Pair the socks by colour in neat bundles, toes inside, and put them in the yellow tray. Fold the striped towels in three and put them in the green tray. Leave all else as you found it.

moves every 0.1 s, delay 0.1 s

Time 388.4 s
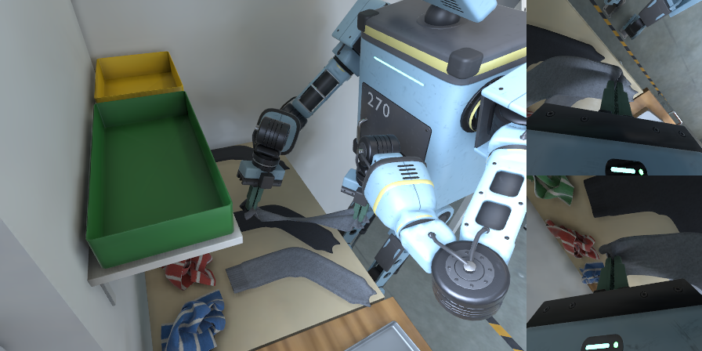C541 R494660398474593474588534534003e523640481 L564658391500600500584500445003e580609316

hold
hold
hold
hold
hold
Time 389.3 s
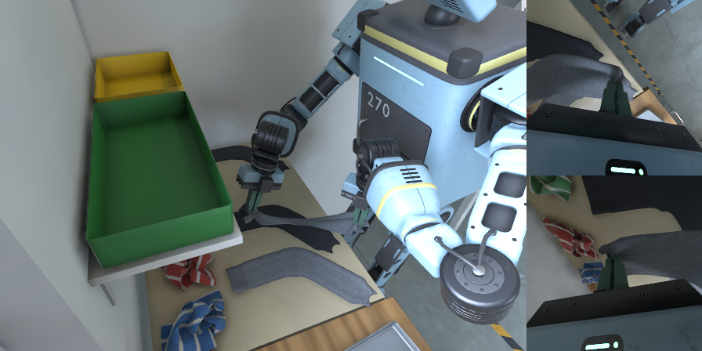C541 R494662394475593474588533535003e523640478 L563661387500600500583500445003e585609313

R498511482499500498500 L498511482
R498512480499499497500 L498513481
R498514480498499497500 L498514481
R498514481498499497500 L498514481501499500500
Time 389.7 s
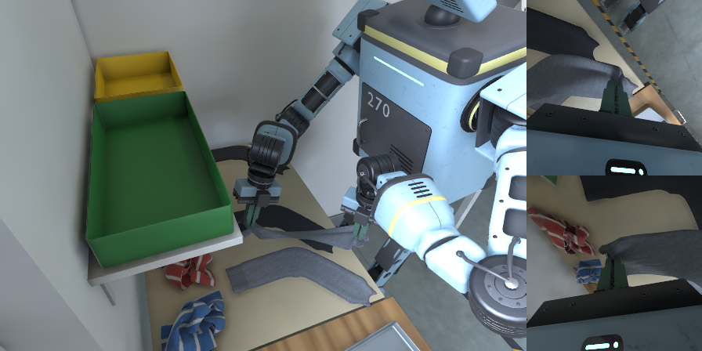C541 R493668386480594473589529535003e524638471 L563666379500600499583500445003e594608308

R498514483499499497500 L498514483
R498514484499500497500 L498514484
R499515485499500496500 L498515486
R498515487499499495500 L499516488
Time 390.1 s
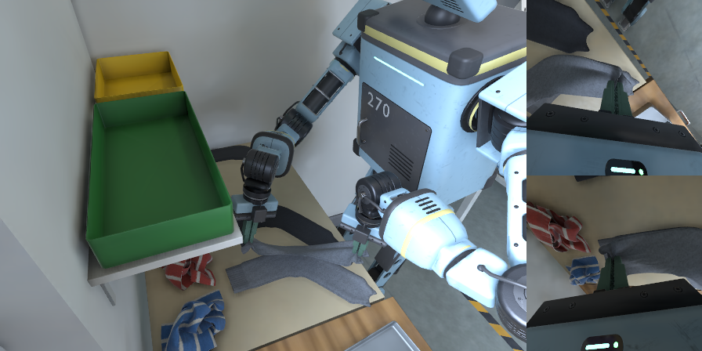C541 R492674379485595472590524536003e526637465 L562673371500600500584500446003e601608305

R499516488499499495500 L498517488
R499517489499500495500 L498518489
R499516490499500495500 L499517491e505500498
R499515492499499495500 L499515492
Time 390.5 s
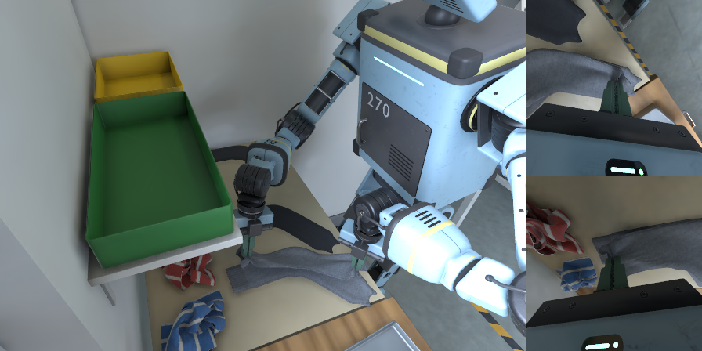C541 R492682374493595471592518536003e527634460 L561681367500600500584500445003e605608304

R499513493499500496500 L499514493
R499512494500500496500 L500513495
R500512495500500496500 L500512496
R500512496500500496500 L500512496
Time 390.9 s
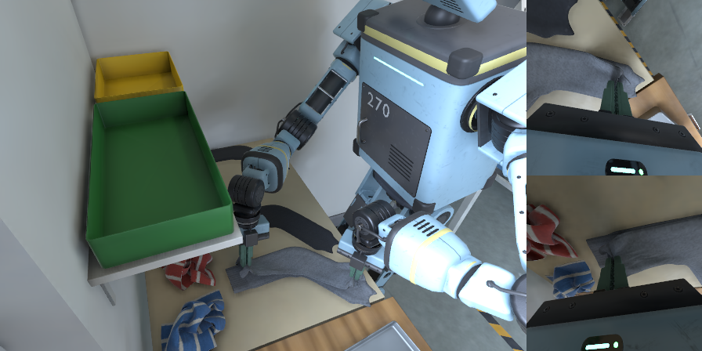C541 R491687371500596470592512536003e527632455 L561686364500600500584500446003e606610304

R500511496500500496500 L499511496
R500509497500500497500 L499509497
R501507498500500498500 L500507498
R500504499 L500505499
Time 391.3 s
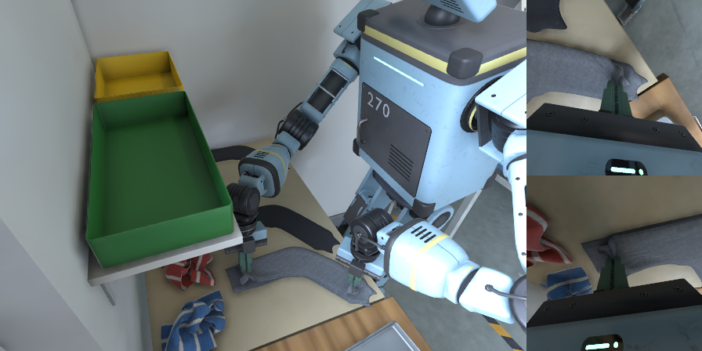C541 R491692370504595470593507536003e528630452 L561691362500600500584500445003e607611304

R500502500500500499500
R500500500
hold
hold
hold
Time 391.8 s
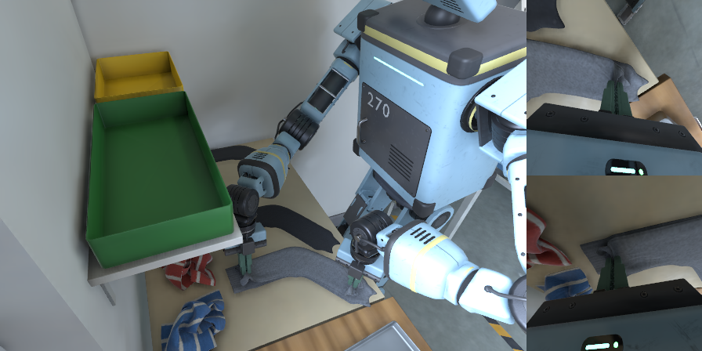C541 R491692370505595470593507536003e528629451 L561691362500600500584500445003e607611305

R499501499499500499510 L502500499500500500510
R497501499498500499517 L503501498500500500517
R496501499498500499500 L504502497
R496501499498499499509 L504501497500500500508
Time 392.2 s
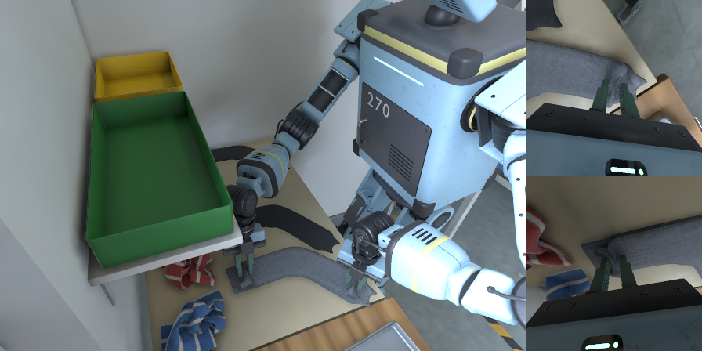C541 R490692369506595468593506536020e527628451 L562692362500600500584500445020e608611304

R496500498498499500500 L504500498
R496500498498500500509 L504500497500500500509
R496499498498500499500 L505499497
R495498498498500499509 L505499497500500500509
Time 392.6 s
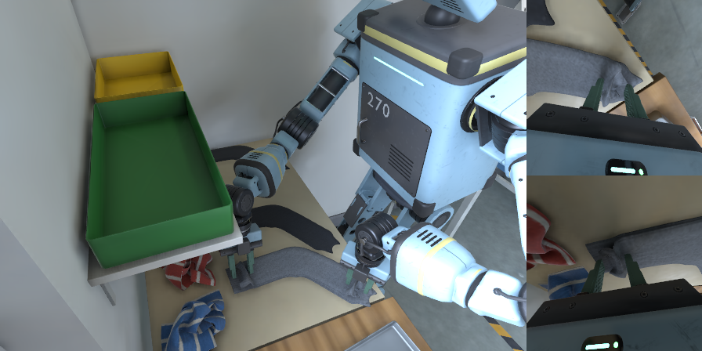C541 R488692369507594466593507537037e527627450 L564691360500600500584500445037e610610303

R496498498 L503499498
R497498499 L502498499
R499495500 L501495499
R500492501 L501492499
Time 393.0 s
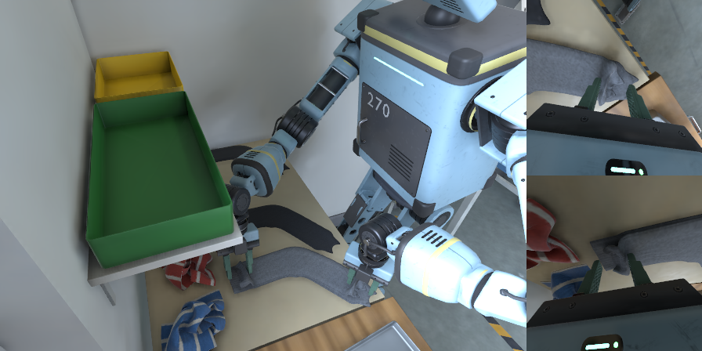C541 R487691368507593465593507537046e526626450 L565690360500600500584500445046e612609303

R500491501 L500492500
R500492500 L500493500
R500496500 L500496500
hold
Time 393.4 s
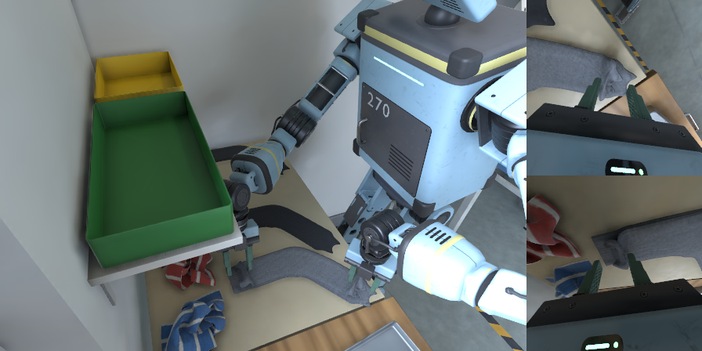C541 R487688368507593465593507537046e526626451 L565687360500600500584500445046e612608302

R500500500
hold
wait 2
R501496504500501500500 L499502500
R502492509501503501500 L499505501
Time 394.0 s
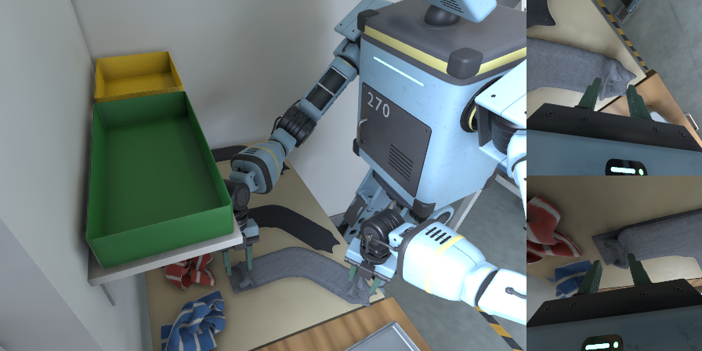C541 R487687369507593465593507536046e526627452 L565688360500600500584500445046e612608302

R502491514501505502500 L499507502
R502489517502506503503 L499507501
R503488519502506503500 L499507501
R503488519502507503500 L500507501
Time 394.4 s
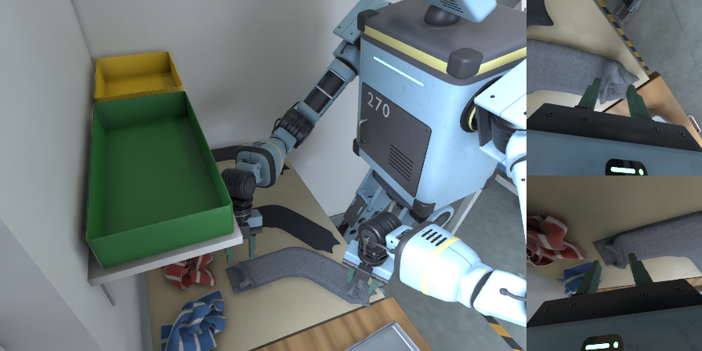C541 R488682376500594466595510528049e526634461 L565691360500600500584500445046e611610303

R503491520503507503500 L500506500e497500501
R503493520503507503504 L500505500
R503495520502508501500 L499505500
R504498521502510499503 L501505500
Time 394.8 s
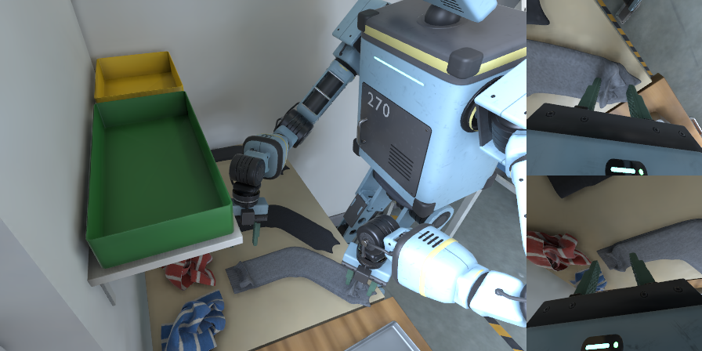C541 R490678384493595470598513517053e527639469 L564693360500600500584500445046e610611304

R504497522501511498500 L500503500
R504497523501512498503 L500503500
R503498525501513497500
R504498525502514497503 L500501500500500500503
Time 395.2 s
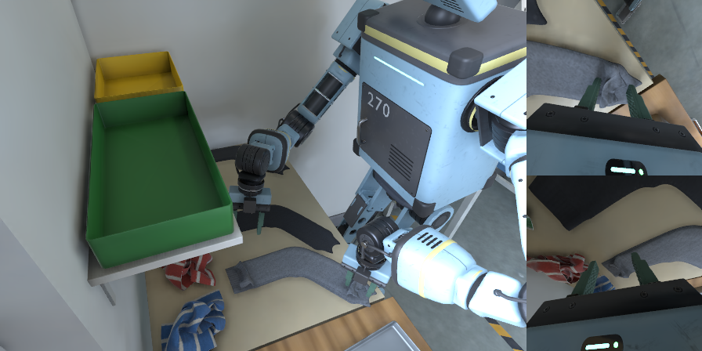C541 R491677395491596473600510499059e529644476 L564694360500600500584500445046e610611304

R504499527502515497500 L499502501500500500503
R504498527501515497503 L498502501500500500491
R504498527502515497500 L498501502
R504498526502515497503 L498501502500500499490
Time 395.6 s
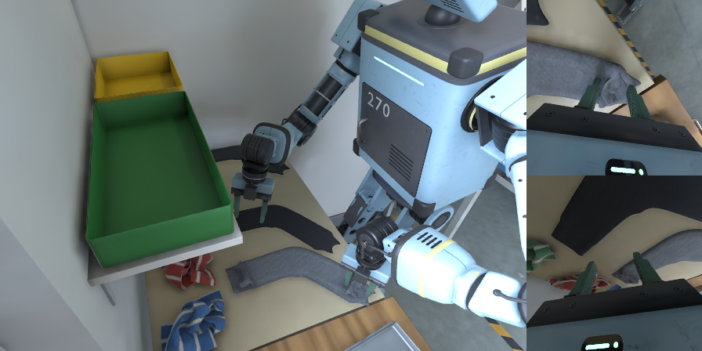C541 R493676407489597477597506476065e533648483 L564694361499600500584501445040e610611304

R504499526502514497500 L498502501
R504499525501514497503 L498502501500500500492
R503499523501514497500 L497501501
R503500522502513497503e510507507 L498502501499500499494
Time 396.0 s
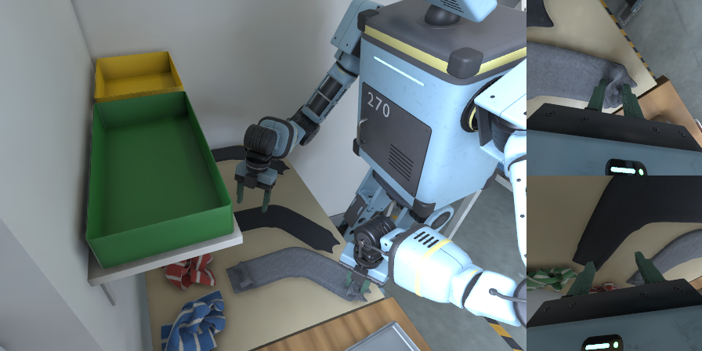C541 R494676418489598482590502456071e536651489 L563694362500600500584501445028e609612304

R503499520502511497500 L497502501
R503499517501510498503 L498501501500500500494
R502499514501509499500 L497502502
R502500512501507499503 L498502502500500500494
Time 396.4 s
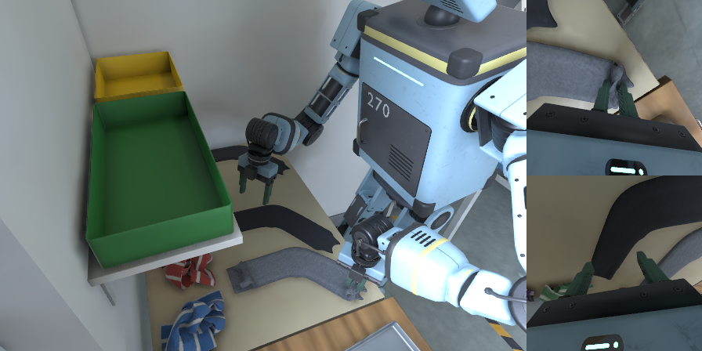C541 R495675426489598485581500442077e540653492 L562694362500600500584500445016e607612305

R501500508501505499500 L498502502
R500500505500503499500 L498502501500500499497
R500500502 L497502501
L497502501
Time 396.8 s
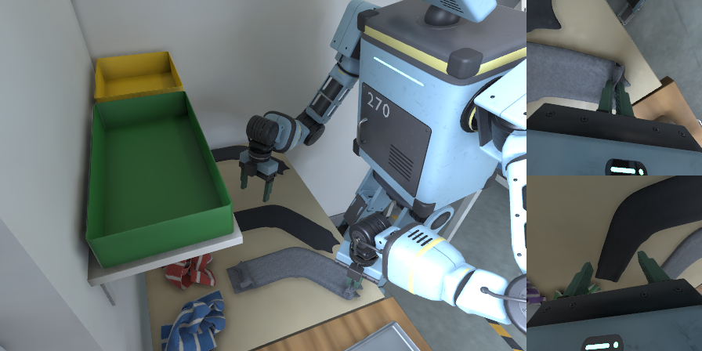C541 R496675428489598486578499438080e541654493 L561694363500600500584500445007e606613305

L498502501
hold
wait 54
L499498500500499500500
L498495501500498499500
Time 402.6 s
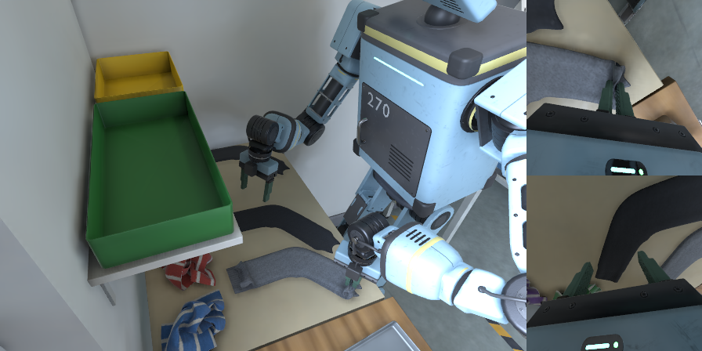C541 R496675428489598486578500438080e541654493 L560694363500600500584500445007e606613305

L497492501499497498500
L496490501499497498500
L495488501499497498500
L494487501499497498500
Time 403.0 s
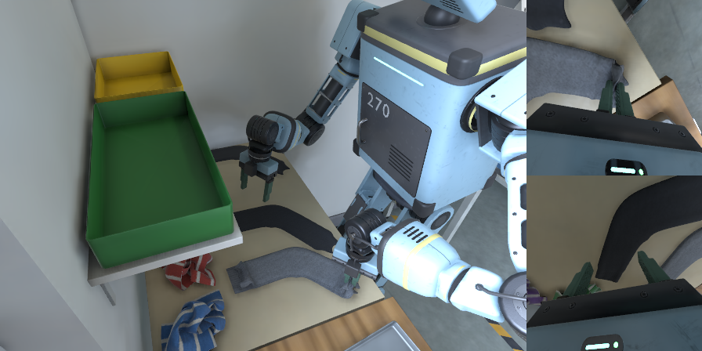C541 R496675428489598486578500438080e541654493 L559690363503600499586497449007e603612306

L492486502499496497500
L491486503499495497500
L489486503499495497500e486494503
L488485502499495496500e484493503
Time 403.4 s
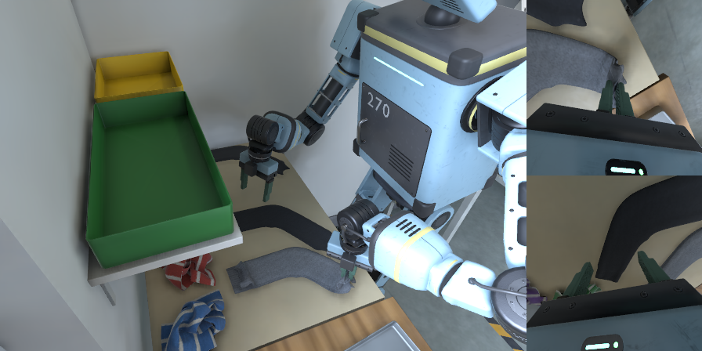C541 R496675428489598486578500438080e541654493 L555684365507600498589493455007e598610307

L486485503499495496500
L485486504499495496500
L482486505499494497500
L480488505499494497500
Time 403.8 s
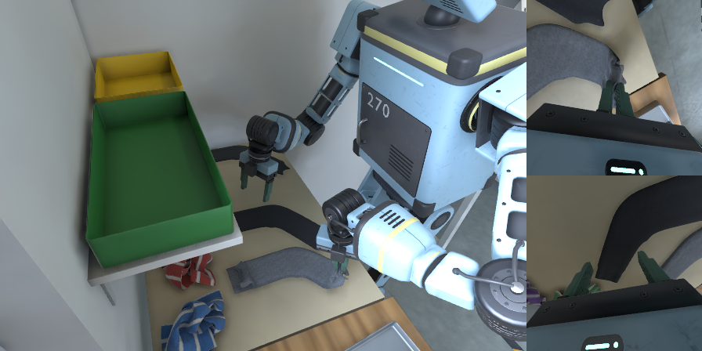C541 R496675428489598486578500438080e541654493 L549677366513599498592487462007e591608309

L479490505499494496500
L478491506499494496500
L477493506499494496500
L477495506498494496500
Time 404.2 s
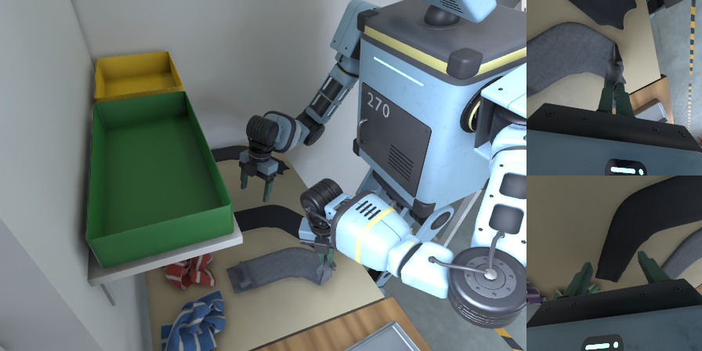C541 R496675428489598486578500438080e541654493 L539672368519598498594481471007e581608314

L477497506498494496500
L476500506499494496500
L477503506499494496500
L478505506499494497500
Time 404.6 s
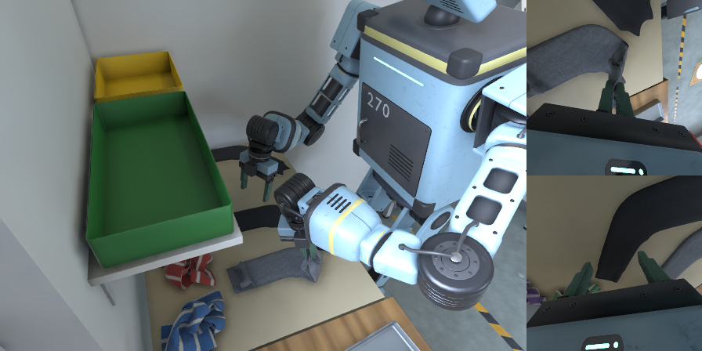C541 R496675428489598486578500438080e541654493 L529672371526597499595474481007e572609322

L479507505499494497500e483500518
L480508505499494497500
L482510505499495497500
L484512504499495496500
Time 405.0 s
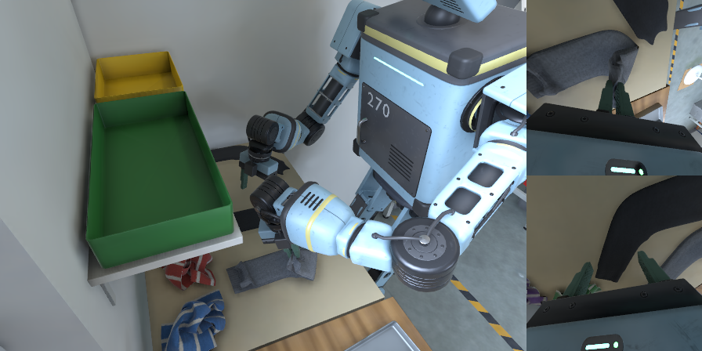C541 R496675428489598486578500438080e541654493 L520675373531595500595469490007e565610330

L485513503498495496500
L486513503498495497500
L489513503499495498500
L491513503499495498500
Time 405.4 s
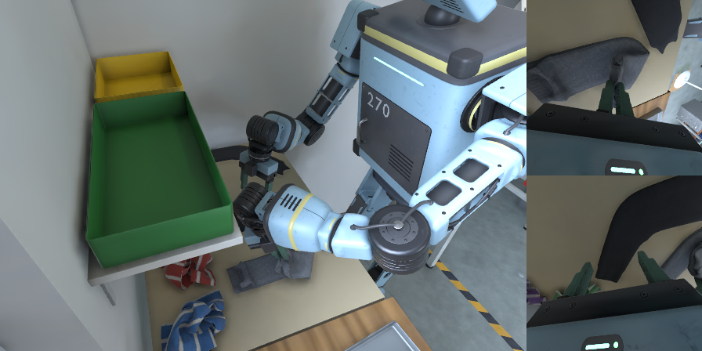C541 R496675428489598486578500438080e541654493 L513680374537593501593463497007e560612339

L492513502499496498500
L493512502499496498500
L494511501499496498500
L495510501500497498500
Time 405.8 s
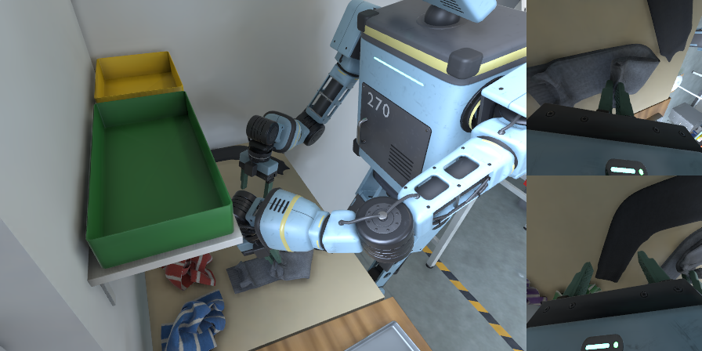C541 R496675428489598486578500438080e541654493 L510686375540592503591460504007e557614346

L497509501500498499500
L498507501499498499500
L499504500
hold
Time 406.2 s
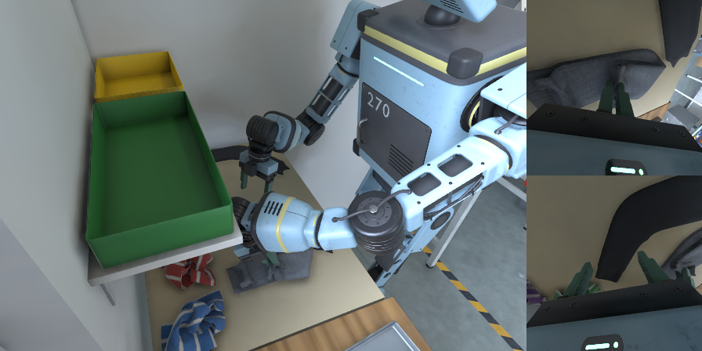C541 R496675428489598486578500438080e541654493 L509689376542591503590458508007e556615350

hold
L500500500
hold
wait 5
L500500500500500500505
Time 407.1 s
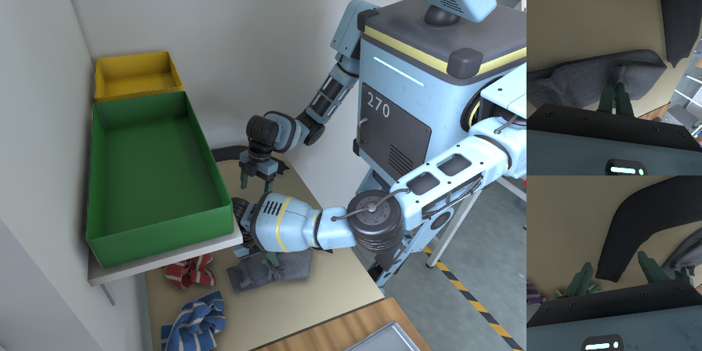C541 R496675428489598486578500438080e541654493 L509689375542591503590458508007e556615350

L499500500
L499500500500500500505
L499500500
L499500500500500500509
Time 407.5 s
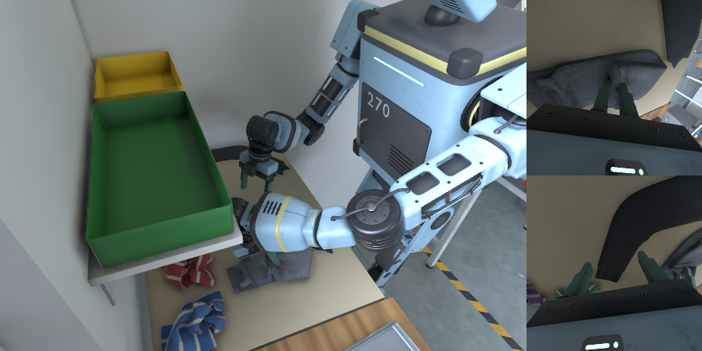C541 R496675428489598486578500438080e541654493 L509689375542591503590458508017e556615350

L498499500
hold
L498496500500500502500
L498492500500499503500
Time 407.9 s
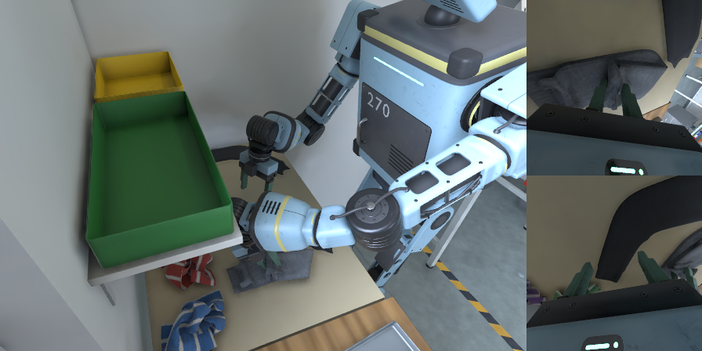C541 R496675428489598486578500438080e541654493 L508689375542591503590458508026e555615350

L498488500500498505500
L498487500500497507504
L497488499500497508500
L496491499499497508503e505493483
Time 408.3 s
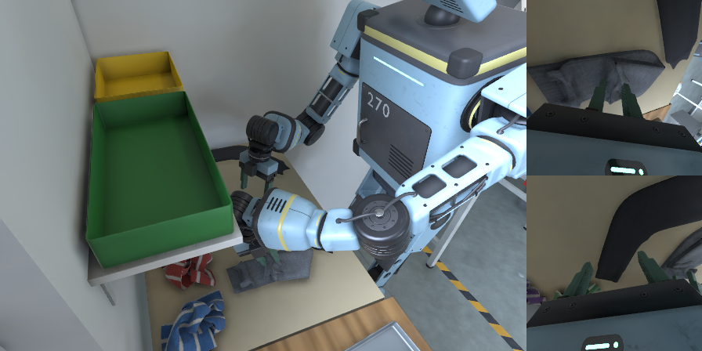C541 R496675428489598486578499438080e541654493 L507684375533594504594466511030e558613342

L493495499499496508500
L491498498499495508504
L489499496498494508500
L487500495498493508504
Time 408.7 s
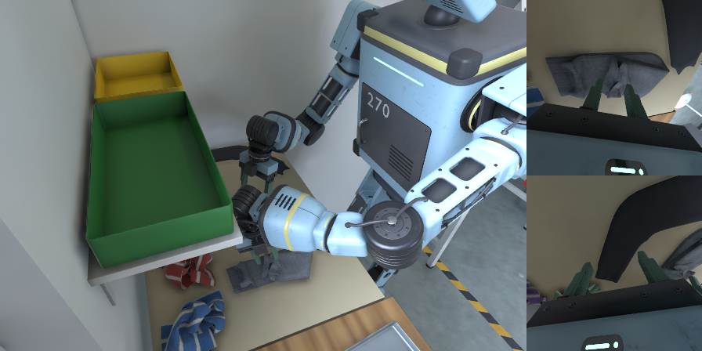C541 R496675428489598486578499438080e541654493 L504682374521598504596479518037e560611337

L486500495499493508500
L486500494499494508504
L486500494499495507500
L487500495499496505500
